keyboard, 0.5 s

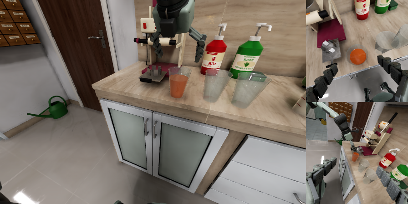R 308 -56 160, -57 38 73, 76 -10 65, 116. L 86 87 399, 27 81 53, 88 0 -47, 116. Camera 1100, 0 56 83, 100 0 0

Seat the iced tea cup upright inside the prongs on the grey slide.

L> d5 f1 w1 j1
